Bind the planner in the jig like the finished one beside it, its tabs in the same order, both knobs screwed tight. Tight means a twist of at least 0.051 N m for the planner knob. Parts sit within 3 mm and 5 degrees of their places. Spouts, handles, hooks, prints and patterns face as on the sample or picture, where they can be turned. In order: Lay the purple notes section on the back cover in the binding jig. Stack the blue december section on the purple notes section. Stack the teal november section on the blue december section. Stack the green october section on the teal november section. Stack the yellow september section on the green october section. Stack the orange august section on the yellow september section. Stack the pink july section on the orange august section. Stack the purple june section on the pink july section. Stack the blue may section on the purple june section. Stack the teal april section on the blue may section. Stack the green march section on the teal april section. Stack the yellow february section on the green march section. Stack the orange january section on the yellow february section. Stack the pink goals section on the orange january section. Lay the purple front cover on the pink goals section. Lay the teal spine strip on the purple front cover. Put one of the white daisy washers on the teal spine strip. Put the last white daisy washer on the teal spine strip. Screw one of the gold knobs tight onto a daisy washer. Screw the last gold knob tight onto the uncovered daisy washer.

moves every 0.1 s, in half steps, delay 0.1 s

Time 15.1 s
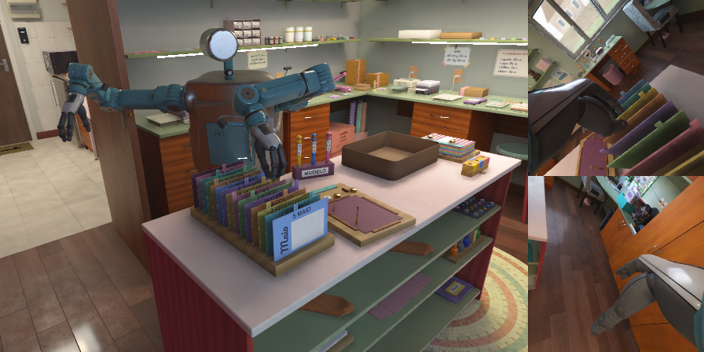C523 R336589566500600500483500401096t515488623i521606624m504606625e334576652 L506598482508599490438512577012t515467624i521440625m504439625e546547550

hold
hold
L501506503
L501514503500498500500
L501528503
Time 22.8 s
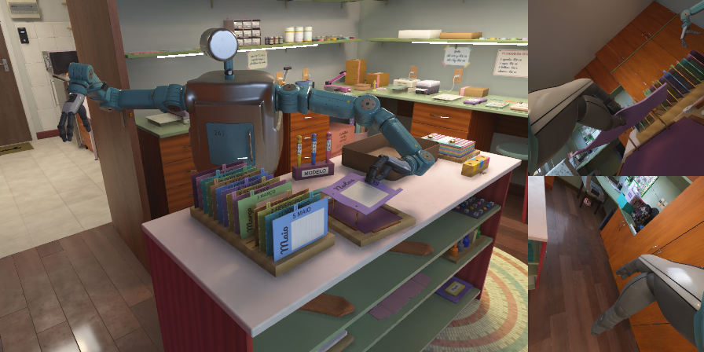C523 R336589565500600500483500401096t515488623i521606624m504606625e334576652 L584620517428554456546584528000t515460625i521447626m504446625e597581591

hold
L500502500
hold
hold
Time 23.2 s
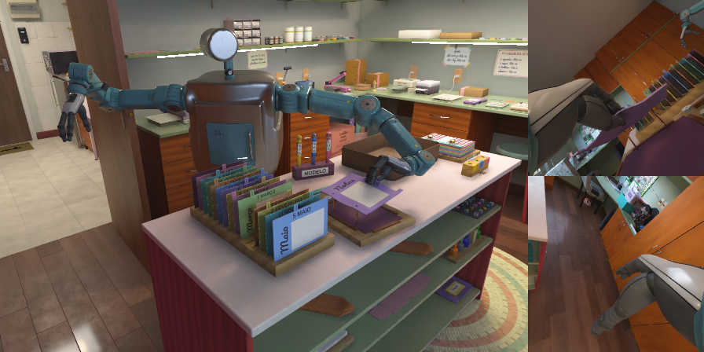C523 R336589565500600500483500401096t515488623i521606624m504606625e334576652 L584621517428554456546584528000t515460625i521447626m504446625e597582591

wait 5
L503500499
L504500500
L504500502
L504500502
L505500503
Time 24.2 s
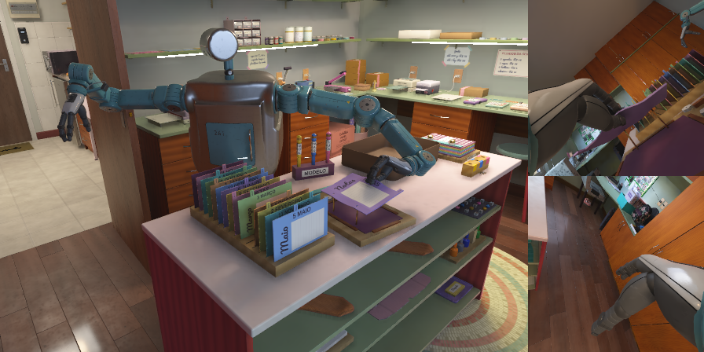C523 R336589565500600500483500401096t515488623i521606624m504606625e334576652 L585621517428554456546584528000t515460625i521447626m504446625e597582591

L504500502
L504500502
hold
L502502501
